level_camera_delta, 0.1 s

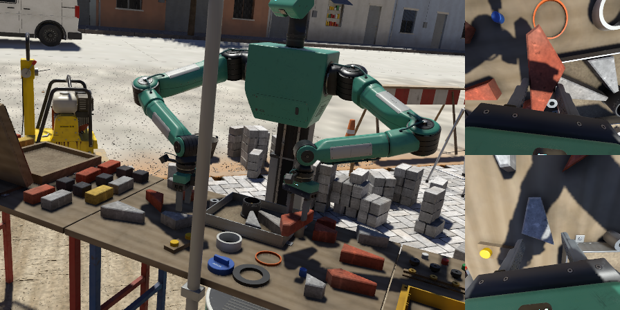R -109 662 1512, -1 100 0, 29 0 96, 68. L 269 620 1411, 0 100 -1, -70 1 72, 50. Base. Camera 748, 3 30 95, 100 -9 0

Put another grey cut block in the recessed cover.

R471510500500517500500 L477499523501458501490 B500500500
